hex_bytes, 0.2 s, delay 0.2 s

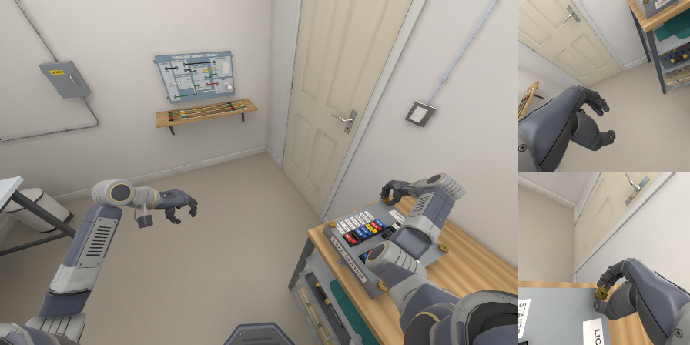R 549 590 459, 0 100 0, 13 0 99, 21, tips 15 28 125, 24 64 125, 6 65 126, -10 40 66, -21 39 59. L -262 534 341, 0 100 0, -75 0 -66, 35, tips 15 -22 125, 24 -72 125, 6 -72 125, -10 -41 66, -21 -39 59. Base. Head -3 43. Camera 672, 0 68 73, 100 0 0

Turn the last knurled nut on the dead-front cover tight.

800800800800800800FDC81B8BC78E7F27917CF7FE79E7C48008007F38068007F3800800800800800800A2E800800800800800800800800800800800800800800800800800800800800
